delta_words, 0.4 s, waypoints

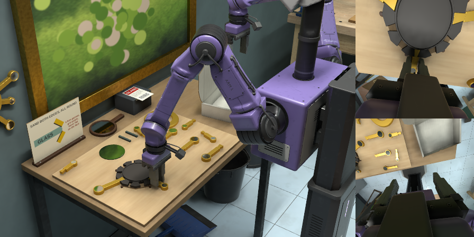R 210 702 1616, 0 100 0, 62 0 78, 94. L -74 1000 1261, 0 100 0, 59 0 81, 21. Base. Camera 1035, 0 52 86, 100 1 0

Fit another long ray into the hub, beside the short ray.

R right 0 L right 35 up 29 away 31 cw 16 open 11
